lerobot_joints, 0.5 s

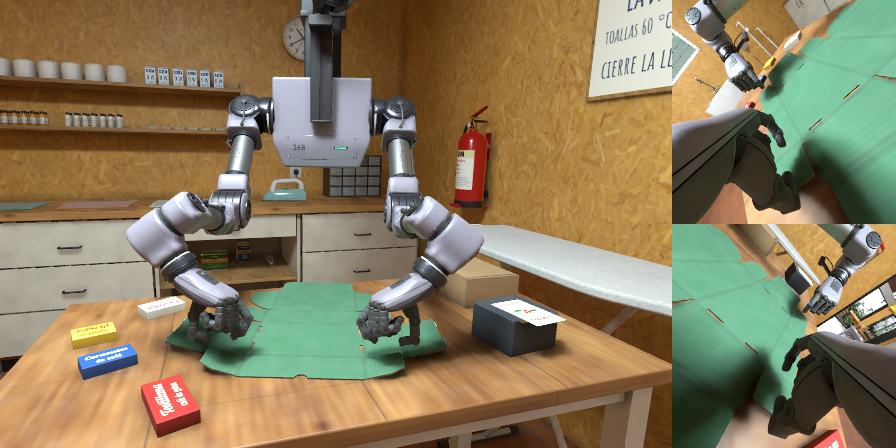R joints 39 -1 63 39 -92 -88, 614 -152 40, 17 4 -99, -1 100 4, 20, tips 16 23 107, 23 73 110, 5 43 74, -11 40 66, -27 38 60. L joints 39 -1 63 39 -92 -88, 614 153 39, 17 -4 -99, 1 100 -4, 20, tips 16 -23 108, 23 -73 110, 5 -44 75, -11 -40 66, -27 -37 59. Torso joints 458. Base. Camera 1299 66 380, -98 -2 -17, -2 100 2
{"right_j1.pos": 39.0, "right_j2.pos": -0.8, "right_j3.pos": 63.4, "right_j4.pos": 38.6, "right_j5.pos": -91.9, "right_j6.pos": -87.9, "right_grip.pos": 21, "right_thumb_x.pos": 15.6, "right_thumb_y.pos": 23.2, "right_thumb_z.pos": 107.3, "right_index_x.pos": 23.3, "right_index_y.pos": 72.9, "right_index_z.pos": 109.6, "right_middle_x.pos": 5.0, "right_middle_y.pos": 43.4, "right_middle_z.pos": 74.1, "right_ring_x.pos": -11.3, "right_ring_y.pos": 40.0, "right_ring_z.pos": 66.1, "right_little_x.pos": -27.0, "right_little_y.pos": 37.5, "right_little_z.pos": 59.6, "left_j1.pos": 38.9, "left_j2.pos": -0.7, "left_j3.pos": 63.5, "left_j4.pos": 38.7, "left_j5.pos": -91.9, "left_j6.pos": -88.0, "left_grip.pos": 21, "left_thumb_x.pos": 16.0, "left_thumb_y.pos": -23.3, "left_thumb_z.pos": 107.8, "left_index_x.pos": 23.3, "left_index_y.pos": -73.2, "left_index_z.pos": 109.7, "left_middle_x.pos": 5.0, "left_middle_y.pos": -43.5, "left_middle_z.pos": 74.6, "left_ring_x.pos": -11.3, "left_ring_y.pos": -40.1, "left_ring_z.pos": 66.1, "left_little_x.pos": -27.0, "left_little_y.pos": -37.3, "left_little_z.pos": 59.3, "t1.pos": 458.0, "forward.pos": 0.0, "left.pos": 0.0, "turn_left.pos": 0.0}

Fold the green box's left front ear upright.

{"right_j1.pos": 38.7, "right_j2.pos": 0.6, "right_j3.pos": 63.3, "right_j4.pos": 41.6, "right_j5.pos": -91.6, "right_j6.pos": -89.0, "right_grip.pos": 24, "right_thumb_x.pos": 15.6, "right_thumb_y.pos": 20.2, "right_thumb_z.pos": 108.3, "right_index_x.pos": 23.3, "right_index_y.pos": 73.4, "right_index_z.pos": 110.2, "right_middle_x.pos": 5.0, "right_middle_y.pos": 43.5, "right_middle_z.pos": 74.1, "right_ring_x.pos": -11.3, "right_ring_y.pos": 40.0, "right_ring_z.pos": 66.1, "right_little_x.pos": -27.0, "right_little_y.pos": 37.5, "right_little_z.pos": 59.5, "left_j1.pos": 39.0, "left_j2.pos": 0.7, "left_j3.pos": 63.0, "left_j4.pos": 41.5, "left_j5.pos": -91.7, "left_j6.pos": -88.8, "left_grip.pos": 24, "left_thumb_x.pos": 15.9, "left_thumb_y.pos": -20.0, "left_thumb_z.pos": 108.5, "left_index_x.pos": 23.8, "left_index_y.pos": -73.0, "left_index_z.pos": 110.1, "left_middle_x.pos": 5.0, "left_middle_y.pos": -43.5, "left_middle_z.pos": 74.6, "left_ring_x.pos": -11.3, "left_ring_y.pos": -40.1, "left_ring_z.pos": 66.1, "left_little_x.pos": -27.2, "left_little_y.pos": -37.0, "left_little_z.pos": 59.0, "t1.pos": 458.1, "forward.pos": 0.0, "left.pos": 0.0, "turn_left.pos": 0.0}
